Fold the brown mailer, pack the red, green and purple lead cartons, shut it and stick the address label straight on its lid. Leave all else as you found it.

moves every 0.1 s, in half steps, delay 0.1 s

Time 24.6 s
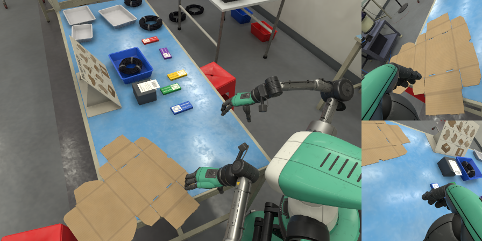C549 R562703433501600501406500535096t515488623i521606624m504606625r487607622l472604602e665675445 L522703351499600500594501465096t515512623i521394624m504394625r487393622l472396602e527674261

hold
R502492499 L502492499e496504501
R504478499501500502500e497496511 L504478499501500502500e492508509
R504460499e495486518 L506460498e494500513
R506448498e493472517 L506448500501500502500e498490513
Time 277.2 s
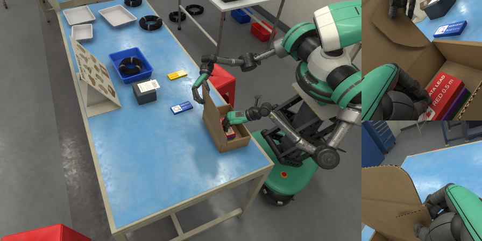C549 R532713469537556426408509461001t515542621i521558624m504558623r488557622l472559609e600721557 L561744453478598503597522487000t514453622i523450626m504451624r487449621l472447610e660730399

Ri499485494m501494498
Rt503520491i499484494m500493497r500495498l500498500
hold
hold
R499502498501498497500
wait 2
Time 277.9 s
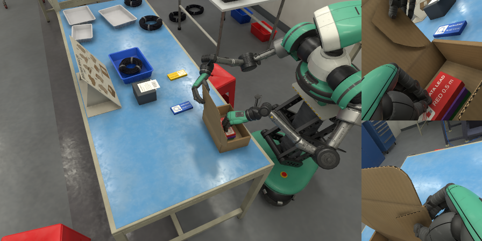C549 R531713469537556426408509461001t515541622i520557624m504557624r487555622l472556609e600721556 L561744453478598503597522487000t514453622i523450626m504451624r487449621l472447610e660730399

hold
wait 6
R502502499500502500500t503518492i501487495
Rt502513495i500490497m500496498r501498499
R503502501502502499500t501505499i500497499m500499500r500499500
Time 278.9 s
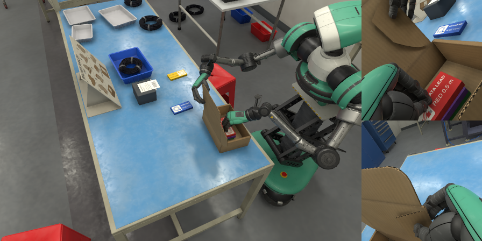C549 R532713469537556426408510461001t515541622i521557624m504557624r487555622l472556609e600721556 L561744453478598503597522487000t514453622i523450626m504451624r487449621l472447610e660730399

R503502501502504499500t500499500i499500500m500501500r500501500
R503504501i499501500m500501500r500501500l500502500
R503504501t500501499i500500499m500499499r500499500l500501500
R503504503500502500500t500501500m500500499r500500499l500501500
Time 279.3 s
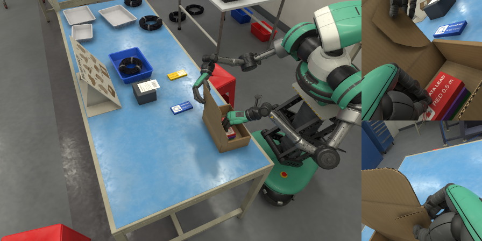C549 R532713469536556425408510463005t515538623i520559625m504558624r487557622l472557609e601721557 L561744452478598503597522487000t514453622i523450626m504451624r487449621l472447610e660730399

R502504506500504500500t500499500i500502500m500503500r500502499l500503500
R499504515500510500500t500490500i500509500m500509500r500512500l500510500
R497502528499516498500t500492501i500507501m500506501r500510499l500507500
R495502535497520499500t500487501i501511501m500508501r501512499l500508500
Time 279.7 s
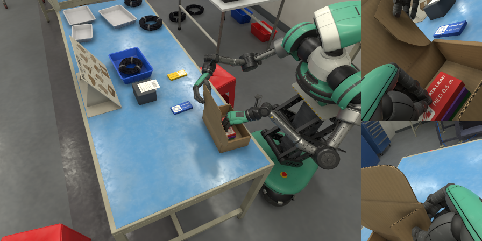C549 R533714471532556424406510467017t515533623i520564625m504564624r487564622l472564609e602723559 L561744452478598503597522486000t514453622i523450626m504451624r487449621l472447610e660730399

R493500538497520499500t500487501i501506501m500506501r500506500l500509500
R494502552502526499500t500493500i501503500
R495500569507532502500t500499500 L504508499
R508502575509524510500l500501500 L513470500
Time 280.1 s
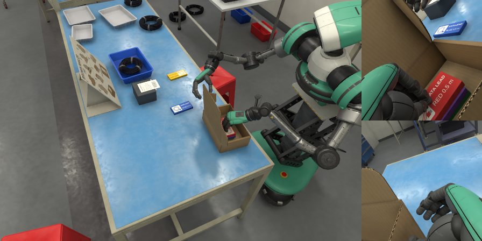C549 R531714481518556419402510484035t515521624i521571625m504571625r487572622l472573609e607725566 L561744452478598503597522486000t514453622i523450626m504451624r487449621l472447610e660730399

R520504567511508515500t500503500i500497500m500497500r500497500l500497500 L526432496504502499500
R530504547511488520500t500505500i500496500m500495500r500495500l500495500e532494555 L545418471515506501500
R536504526509474522500i500496500r500495500 L565438441527510504500t505478488i497516492
R538504515507468523500i500495500m500495500r500495500l500495500 L575456421533512506500t503489495i498506497m500499499r500494501l499494501
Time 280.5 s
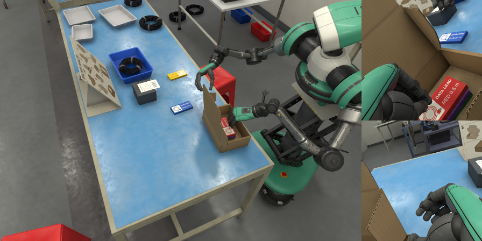C549 R535715493510563423401499487028t515525624i521568625m504567625r487569622l472570609e615726578 L568732449478597510596523485000t514452622i522450626m504451625r487449621l472447610e661728395

R538506513507468521500t500503500i500495500m500495500r500495500l500495500 L572466418535512505500t502511501i499490500m500486501r500489501l499487501
R538506513507468521500t500503500i500495500m500495500r500495500l500495500 L551472423535500505500t502525503i501479500m499476501r500478500l500482500
R537506515507468521500t500503500i500495500m500495500r500495500l500494500 L526478431533486504500t501527503i500482500m500479501l501483499
R537506515507468521500t500503500i500495500m500495500r500494500l500494500 L506486439530476503500t500521502i500485500m500487500
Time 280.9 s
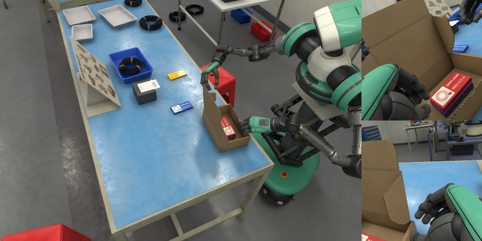C549 R544716496516570430408485464018t515529624i521562625m504562625r487562622l472564609e619724584 L580726434474590534594531489018t516467624i522435626m503433626r487433622l472432610e685721382

R538506513507468521500t500504500i500495500m500495500r500494500l500494500 L492494448526470502500r500495500l500493499
R539506510509468520500t500504500i500495500m500495500r500494500l500494500 L483498453521468501500t500504500
R540508508509470522500t500504500i500495500m500495500r500494500l500494500 L478496459521468500500
R544510500512474523500t500504500i500495500m500495500r500495500 L479496461521466500500
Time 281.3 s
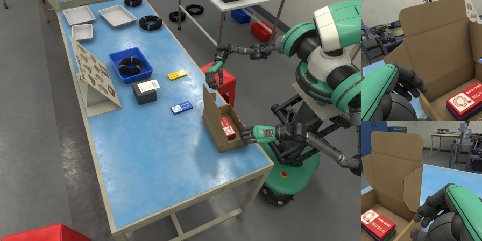C549 R552718499520576438422475443008t515533624i521556626m504555625r487555622l472557610e622724588 L578724423465583543593532515041t515481624i521426626m504425625r487425622l472423609e694722382

R551514483514478525500t500504500i500495500m500496500 L479498461520466502500
R555520457521490525500t499504500 L479498461520466502500
R554526432525504526500t499504501 L479498461520466502500
R541526413526512523500t500504500 L479498461520466502500
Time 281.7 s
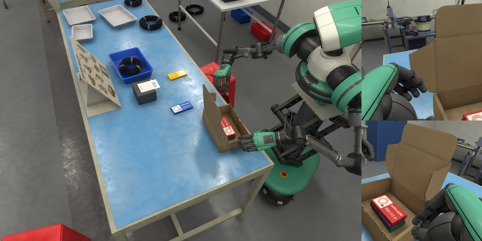C549 R562722494512586451434470432000t515537624i521551626m504551625r487551622l472553610e625723590 L573723415453576545586529542041t515481624i521425626m504425625r487425622l472422609e694728387

R525524403528514520500t500505500e457526432 L479498461519466500500
R508520394529514518500t501508497i500496498m501498499e441530397 L477498461521466500500
R492518391531516517500t502517493i499490496m501495498 L477496461521468501500
R484524394531514517500t502518492i499489495 L479496461520468502500
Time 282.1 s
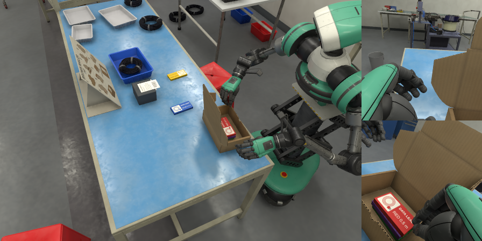C549 R565728474495595469431474432000t515541624i521551626m504550625r487551622l472553610e617727578 L568722407442569543573521565041t515481624i521425626m504425625r487425622l472422609e690734394

R483536402528512514500t501510497i499493498m500498499 L479498461519466500500
R481558435518508509500t501501500i499497499m499500500 L479496463520466502500
R480574471508504504500m500500499 L478496463520466502500
R485570494t501500499i500498499m500500499 L478496465519466500500
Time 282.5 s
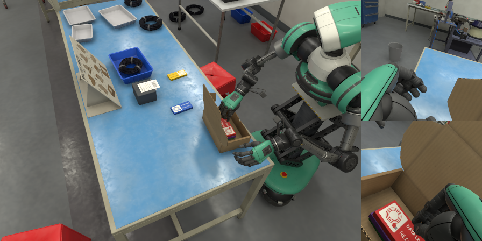C549 R561737458485598486428479434000t514542624i521550626m504549625r487551622l472553610e608729556 L563722398431562538555511583041t515481624i521425626m504425625r487425622l472422609e685738401

R494552502t501502499m501500500 L476496466519466500500
R501530502t501504498 L467496464520466502500
Rt501508498i500498499m500498500 L452498469520468502500
Rt503517493i499492496m500495498 L423500489513478500500e421488521
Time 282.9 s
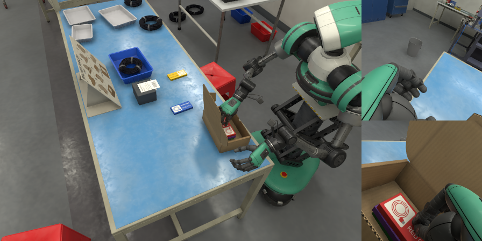C549 R560744458484598485428478434000t513542623i521549625m504550625r487551622l472553610e611731557 L557720391423556529534498594041t515481624i521425626m504425625r487425622l472422609e675741408

Rt505526487i499486493m500492496 L406500509506488500500e416480515
R496518501t505526486i499487493 L432500511e442484510
Rt505524486i501487493 L472500505
Rt507525487i503487493
